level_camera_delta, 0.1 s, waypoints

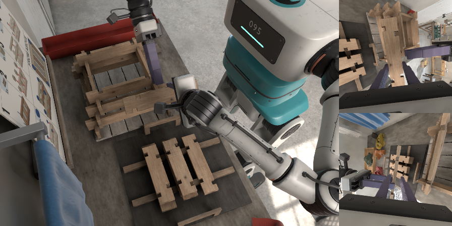R -33 633 528, 23 71 -66, -24 70 67, 34. L 16 663 498, -24 70 67, -23 -71 66, 49. Base. Camera 1709, 1 84 54, 100 -1 0

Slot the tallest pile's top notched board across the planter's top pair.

R505510490501500500500 L499500500500500500490 B499500500
